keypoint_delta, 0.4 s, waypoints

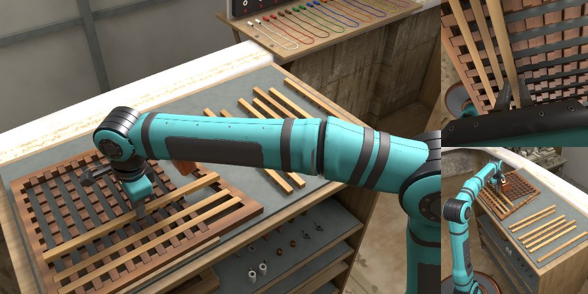R -201 711 573, -2 100 -1, -56 0 83, 17. Camera 788, -1 67 74, 100 2 0

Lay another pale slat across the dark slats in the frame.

R498509498491500513510501485
